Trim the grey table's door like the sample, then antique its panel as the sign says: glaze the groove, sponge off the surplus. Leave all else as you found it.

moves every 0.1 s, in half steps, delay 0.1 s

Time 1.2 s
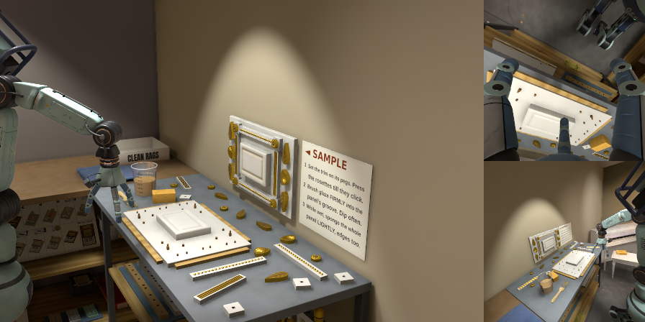C516 R399651631501600500456500590142t500418647i571541647m429541647e317558641

hold
R500496500
R500486500e498488499
R500474500e499474497
R500464500e499464497
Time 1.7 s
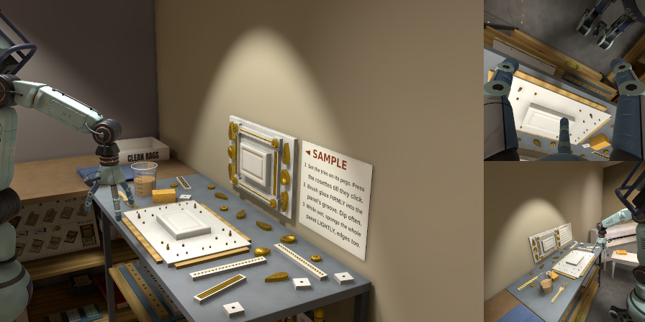C516 R398648631501600500456500590142t500418647i571541647m429541647e317557641

R500456500e497460496
R502450501e496460498
R502454501e498460499
R500460500e499462497
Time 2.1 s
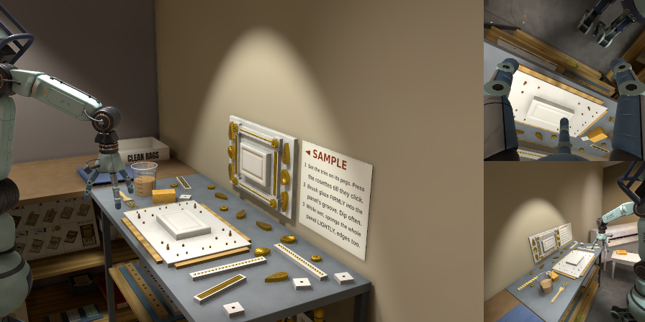C516 R399638631501600500455500590142t500418647i571541647m429541647e316549640

R500460500e498462499
R500462500e500462500
R502462501e501460498
R502458501e500458500
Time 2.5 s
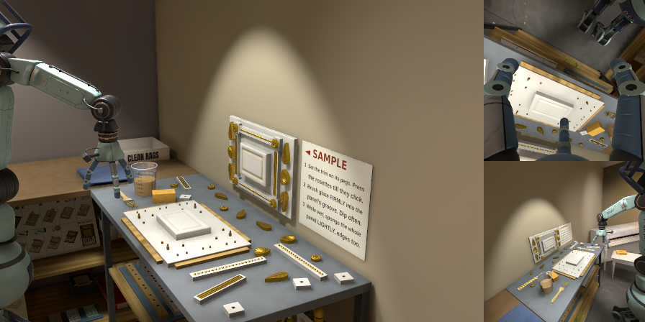C516 R399629631501600500455500590142t500418647i571541647m429541647e316541640

R502458501e498458499
R500462500e501458498
R500460500501500498500e501456498
R502458501e501454498
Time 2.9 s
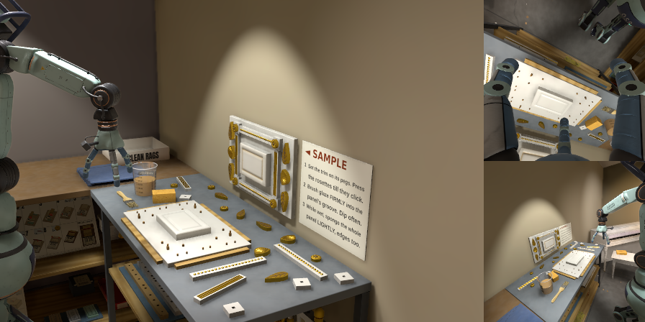C516 R399620631501600500456500590142t500418647i571541647m429541647e316531639

R502458501e501452498
R500462500e504452497
R500464500e504452497
R500472500e508454498
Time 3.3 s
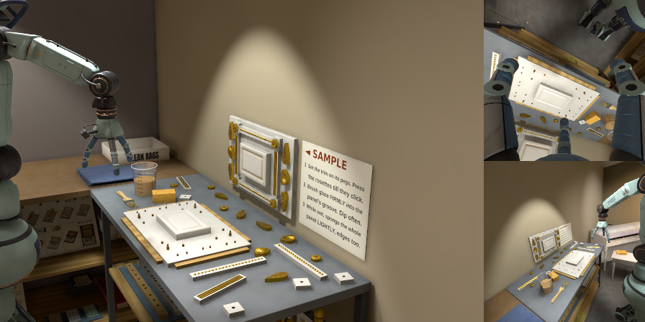C516 R399611631502600501456500590142t500418647i571541647m429541647e316521639

R498486499499500502500e508466498
hold
R496502498
hold
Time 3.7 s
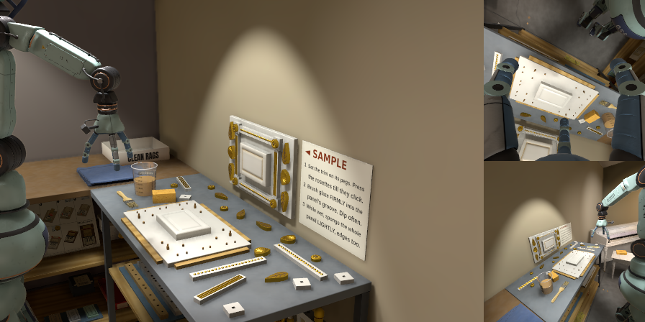C516 R399609632500600500456500590142t500418647i571541647m429541647e318514638

hold
hold
R501490510
R494478519503502499500
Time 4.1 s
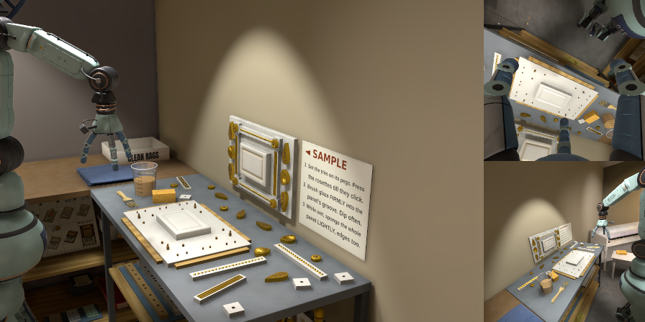C516 R399608631501600500456500590142t500418647i571541647m429541647e318514638

R485466531504506497500
R482454540506510497500
R477438554510514494500
R473426561512518491500
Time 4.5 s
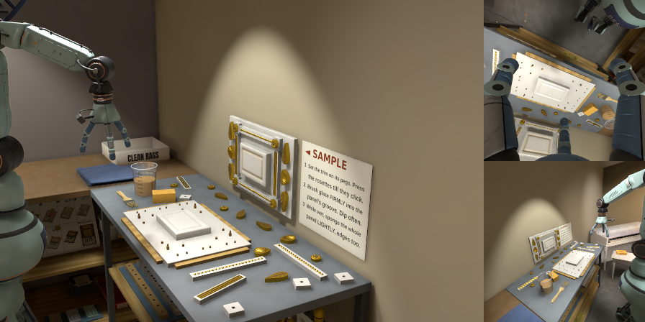C516 R395600639503600504461498592142t500418647i571541647m429541647e311514639

R464412565516524488500
R456404563518528485500
R448396553519530483500
R443390542518532480500
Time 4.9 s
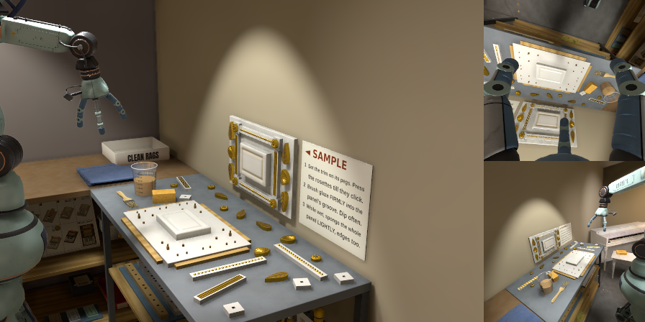C516 R387580653516598513478491597142t500418647i571541647m429541647e294515636

R440392526518532480500
R437392515515530481500
R434396500513528480500
R431398485512528479500
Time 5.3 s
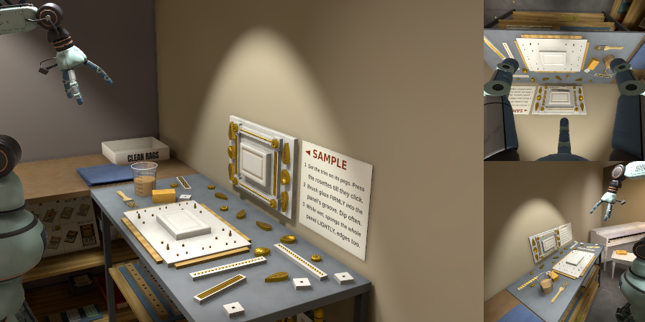C516 R374556658534592518499481598142t500418647i571541647m429541647e273522629

R433408477507524483500
R440416472506520485500
R454434472504514489500
R461448479501510494500
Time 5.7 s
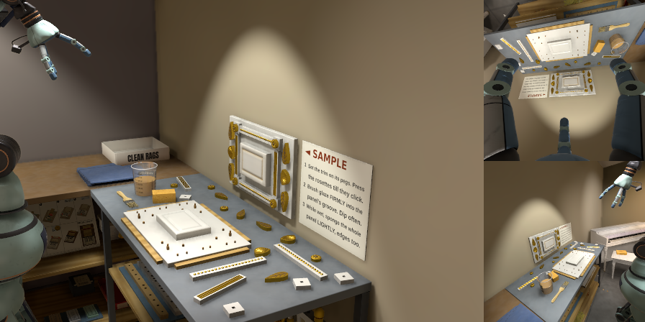C516 R360537652549585517513474596142t500418647i571541647m429541647e260529623

R474466485502506496500
R485476490501504498500
R493488496e495502534
R499498497500500500500e498500520
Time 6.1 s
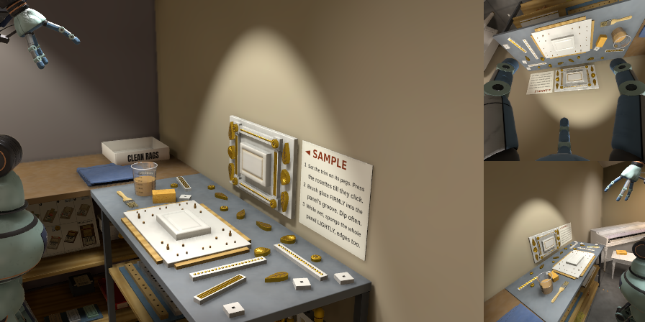C516 R355530650552584515516473595142t500418647i571541647m429541647e255532630

hold
hold
hold
B503497501
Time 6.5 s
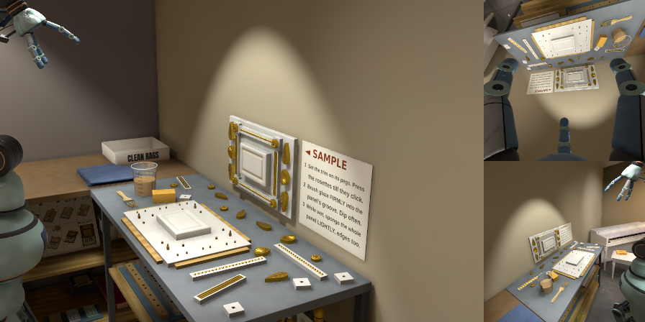C516 R355530649552584515516473595142t500418647i571541647m429541647e255532633

B509491501
B515484502
R509500496 B521478503
B525473505
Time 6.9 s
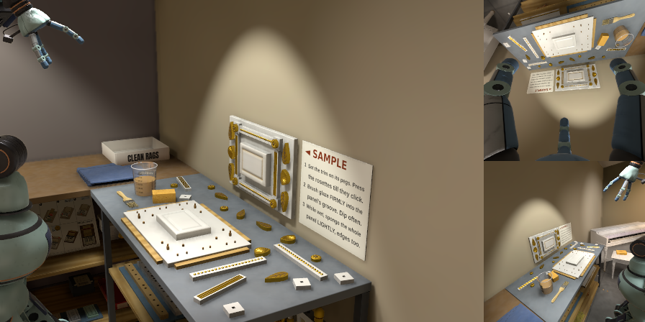C516 R360530648553584515516473595142t500418647i571541647m429541647e260532631

B529470505
B531467505
B533466505
B533466506
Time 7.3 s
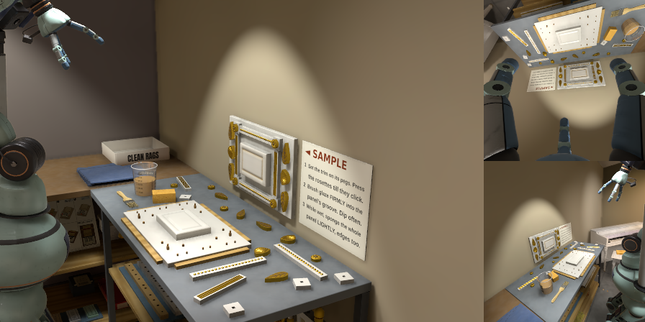C516 R378530642552584516514473595142t500418647i571541647m429541647e276532625

B531467506
B528470505
B525473504
B521478503
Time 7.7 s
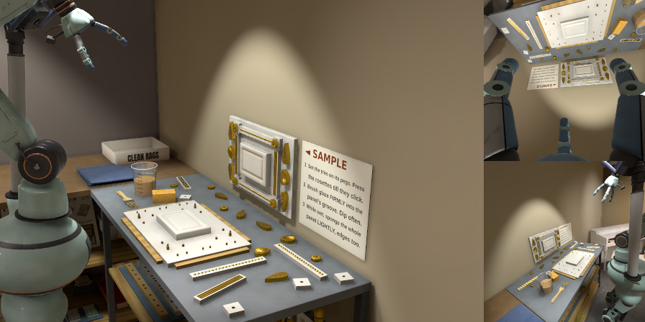C516 R397530636552584517513473595142t500418647i571541647m429541647e295532618

B516484503
B510490502
hold
hold
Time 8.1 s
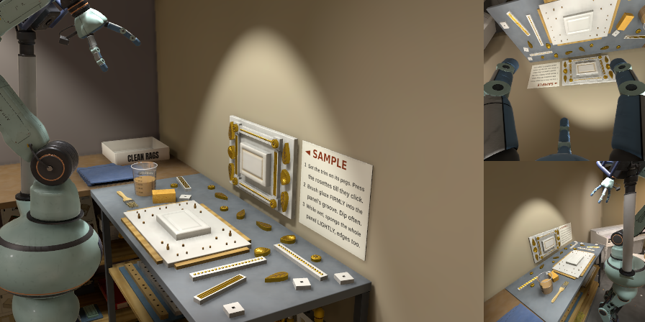C516 R405530634551584517512473595142t500418647i571541647m429541647e305532614

hold
hold
hold
R510510503t500505500i495497500m505497500e508498452
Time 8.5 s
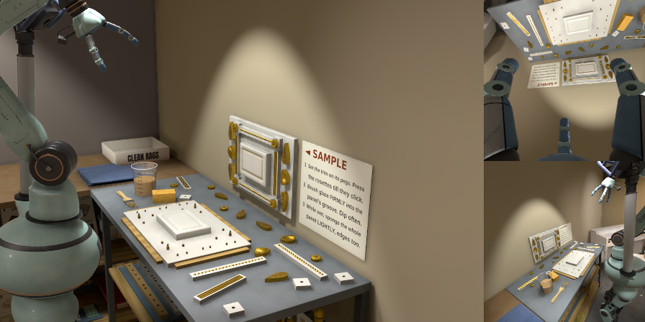C516 R404530634552584517512473595142t500418647i571541647m429541647e305532614

R515520510t500512500i490494500m510494500
R526534515499498502500t500511500i490494500m510494500
R539548520498498504500t500509499i491495499m509495499
R548560529498498504500t500506500i491495500m509495500
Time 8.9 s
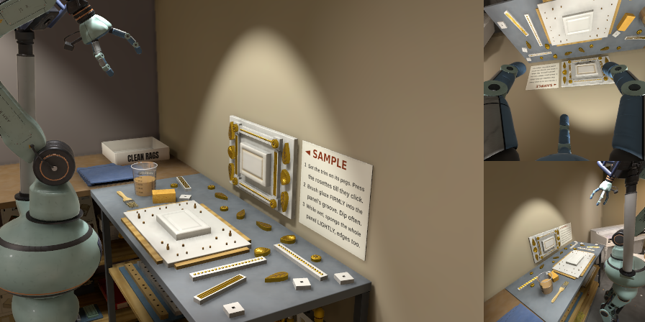C516 R409535636551584518512473596124t500430647i560535647m440535647e309531601

R557572534498496504500t500505500i490495500m510495500
R563580530499496506500t500506500i490494500m510494500
R565582527499496506500t500507500i490494500m510494500
R565584522499494506500t500508500i490494500m510494500
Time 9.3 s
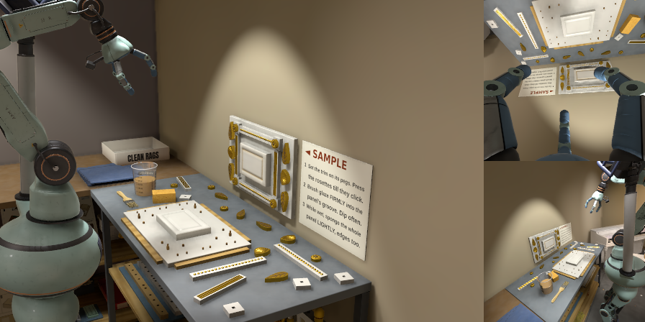C516 R422552643546587517510475596101t500437647i549528647m451528647e316527600

R566586513498494508500t500508500i490494500m510494500
R566586505498494508500t500508500i490494500m510494500
R565588497498494508500t500509500i496497500m504497500
R564588487496494507500t500509500i496498500m504498500
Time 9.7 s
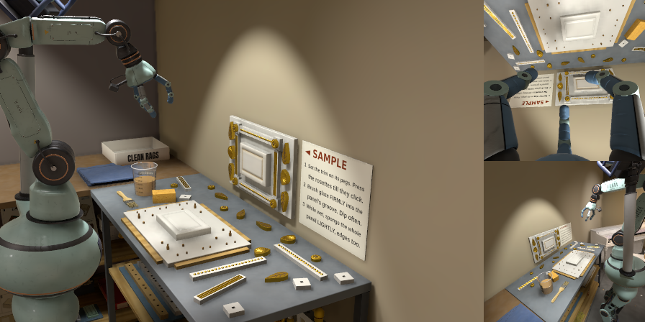C516 R436571646540590518507477597076t500448647i537521647m463521647e327520609

R564590478496494507500t500511500
R562586470496494507500t500505499i490494498m510494498
R560584462495494509500t500504500i499499500m501500500
R557584454495494509500t500507499i493496498m507496498
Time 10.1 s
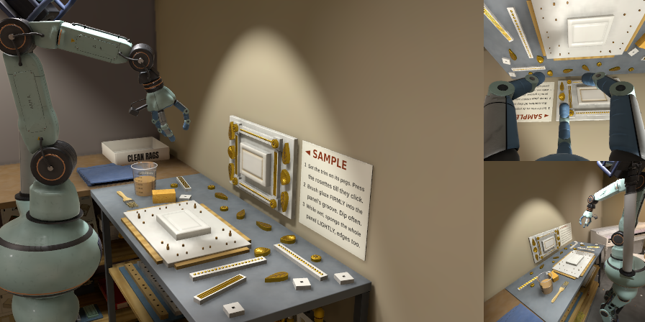C516 R450590641533593517504481598060t500458646i531518646m469518646e342515617

R557582447495494509500t500502501i504502501m496502501
R553580440495494509500
R549576436495494509500t500498500
R547572432493494508500m498501500
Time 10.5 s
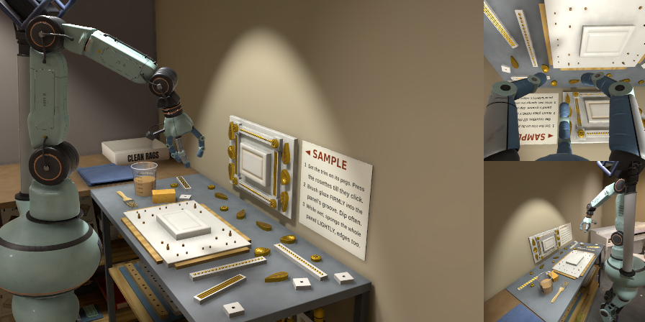C516 R462608629525596515500484599062t500460647i533519647m466519647e364514621

R544570428493494508500
R543568423493494508500
R543566419493494508500
R539564417493494508500
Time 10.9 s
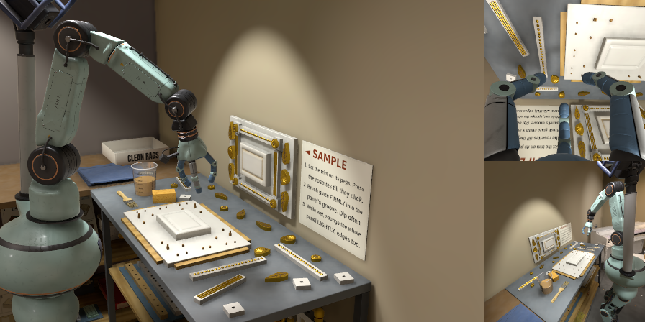C516 R471623613518598512496488599064t500460646i535519647m465520647e384517619

R536562415493494508500
R534562414493494508500
R536560415493494508500
R536560415494494506500
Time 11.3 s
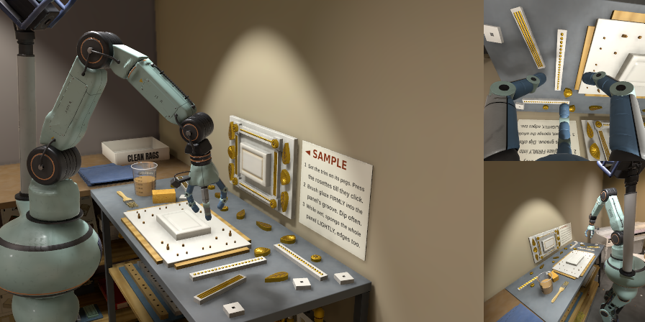C516 R479637594511599509492492599064t500460646i535520647m465520647e403524611

R536562415493494505500
R536560415493496505500
R537562413493496505500
R537562413493496505500
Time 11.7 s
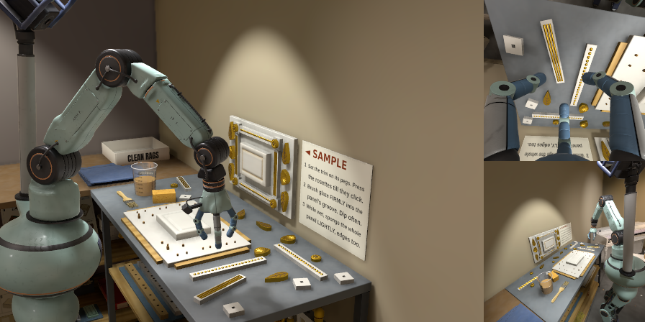C516 R486651575505600506488495599064t500460646i535520647m465520647e418535601

R534560414494496506500
R534558418495496504500
R533554424495496502500
R527546435
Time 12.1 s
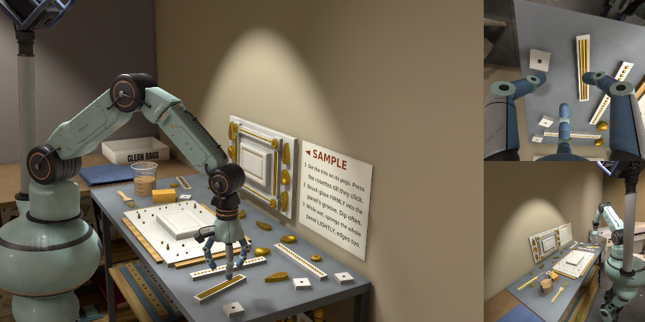C516 R494664557501600502485498599064t500460646i535520647m465520647e429550590

R522536448497498501500
R515526460497498501500
R511516476
R506506489
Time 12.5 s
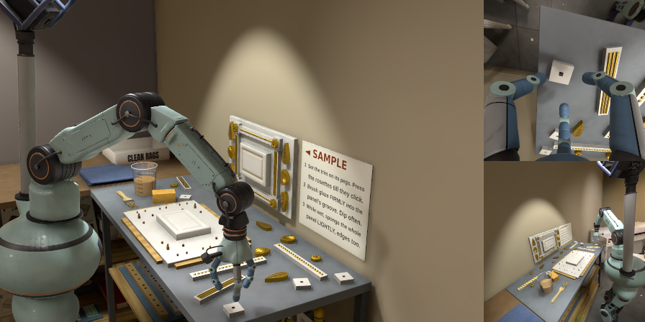C516 R498672546500600501483499599064t500460646i535520647m465520647e434562583

hold
hold
hold
R497508501
R496518500
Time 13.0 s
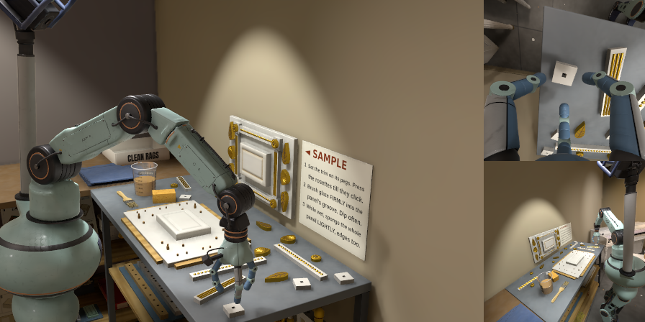C516 R498672545500600500483500599064t500460646i535520647m465520647e435563582

R494528499
R492534498
R492538498
R494538499
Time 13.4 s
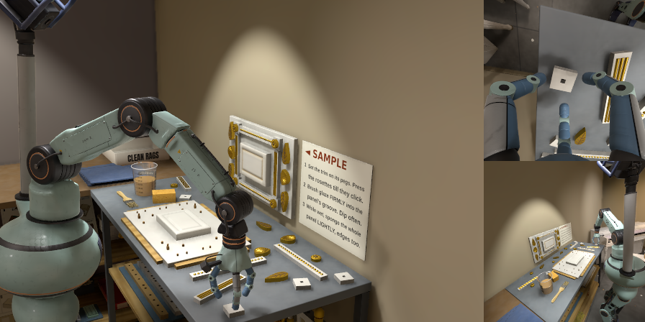C516 R497677545500600500483500599064t500460646i535520647m465520647e436565581

R498528499
R500520500
hold
hold
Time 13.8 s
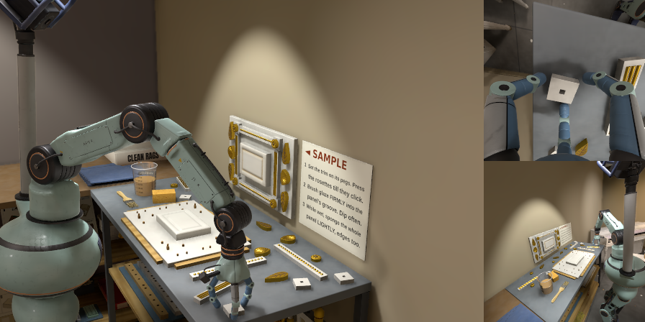C516 R496684545500600500484500599064t500460646i535520647m465520647e437569580

R500500500t500504500i495498500m504498500
hold
Rt500504500i495497500m504498500
Rt500504500i495497500m504498500
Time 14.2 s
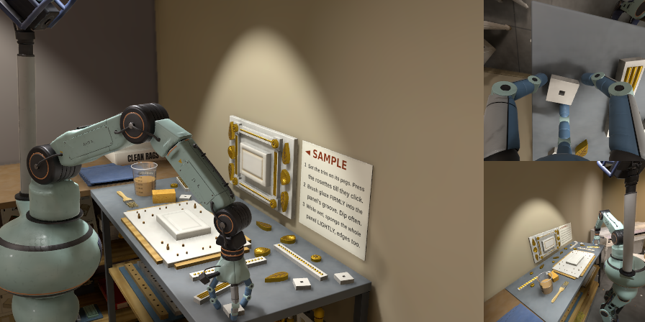C516 R496684545500600500484500599058t500463646i532518647m468519647e437569580

Rt500504500i495497500m504498500
Rt500504500i495497500m504498500
Rt500501500i498499499m501499500
Rt500503499i494497498m505497498
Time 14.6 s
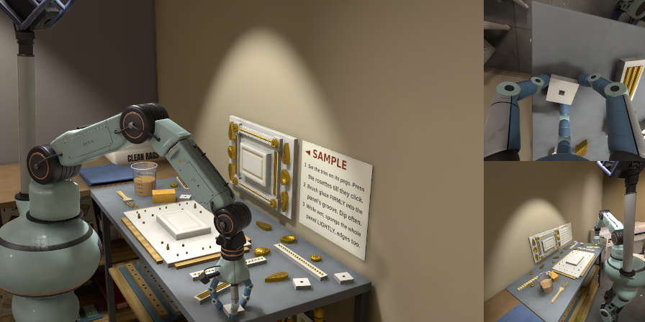C516 R496684545500600500484500599050t500467647i528516647m471517647e437569580

Rt500505498i491495496m508496497
Ri492495497
Rt500505499
Ri493496498m507497498
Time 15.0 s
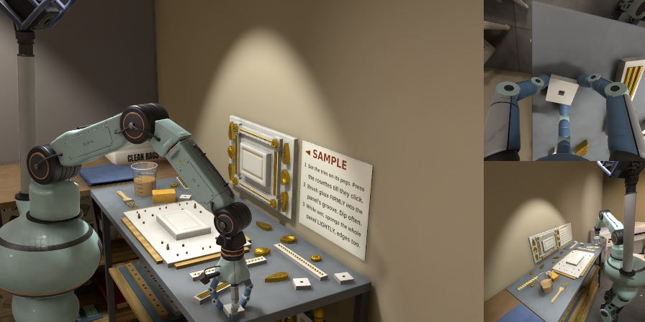C516 R496684545500600500484500599049t500467646i527515646m471516646e437569580

hold
R500498500
R500488500
R499476502
R495462509499498502500
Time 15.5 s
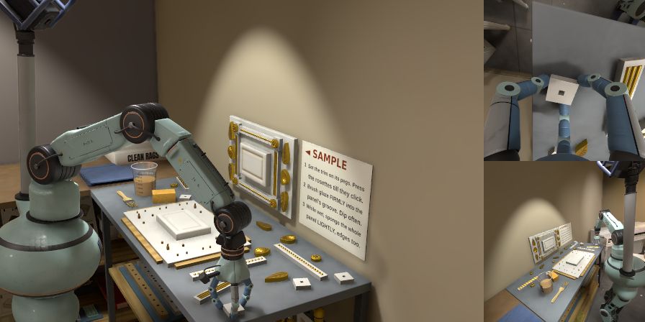C516 R496683545500600500484500599049t500467646i527515647m471516646e437568580

R489452519
R476454539
R463464559
R452476579500500500500
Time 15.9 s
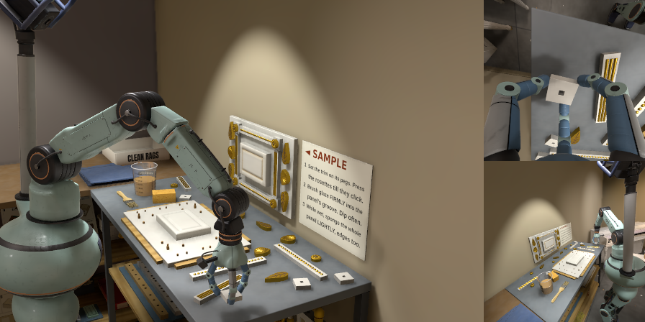C516 R494674550500600500483500598049t500467646i527515647m471516646e434560584

R447488587
R444496593500498500500
R442498593
R443498590
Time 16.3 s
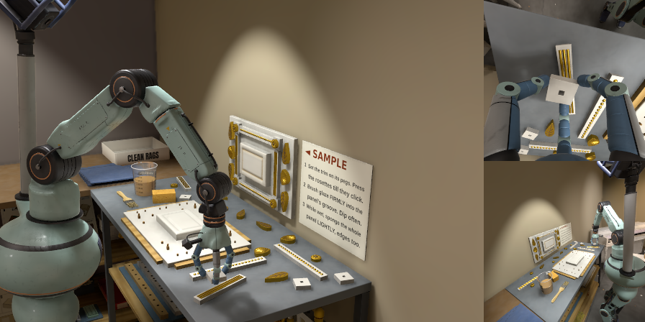C516 R482671568500600499482501598049t500467646i527515647m471516646e428546595

R443500590
R444502593502498501500
R444500593
R442500593501498503500
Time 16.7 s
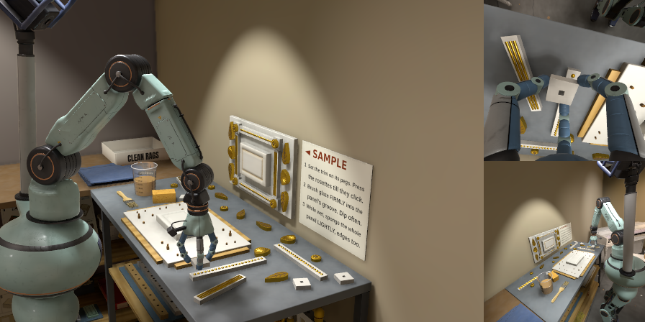C516 R470671588501600499481501598049t500467646i527515647m471516646e422538605

R443500592
R444500593502498501500
R444500593
R443500592500498500500
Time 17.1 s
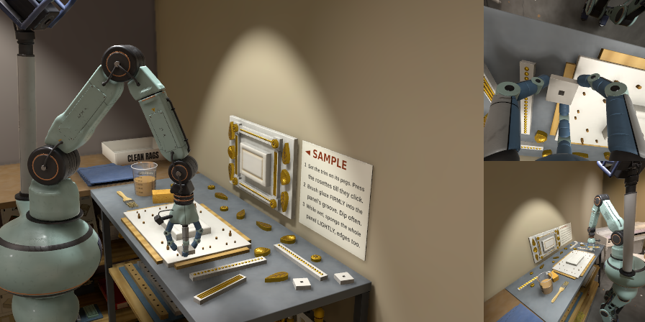C516 R457671609500600499480501598049t500467646i527515647m471516646e417532616

R443500592
R443498590502498501500
R445500591
R445500591502498501500
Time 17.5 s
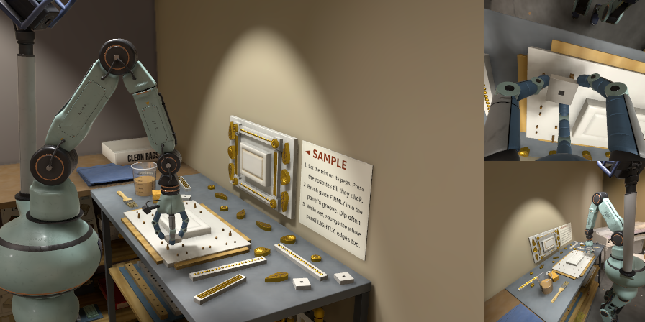C516 R444671629500600499479501598049t500467646i527515647m471516646e410529627

R445500591
R444500593502498501500
R444500593
R444500593502498501500
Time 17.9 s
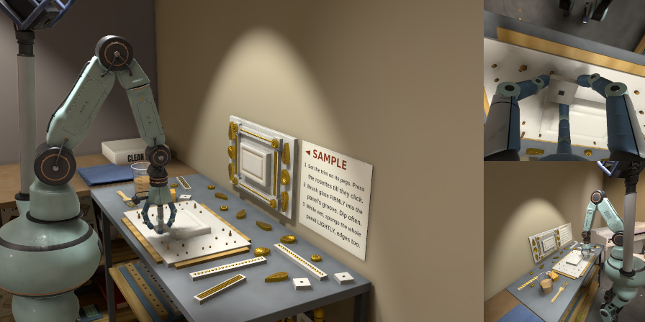C516 R432671649500600499478501597049t500467646i527515647m471516646e405527638

R443500594
R444500593
R445502591502498501500
R448502590
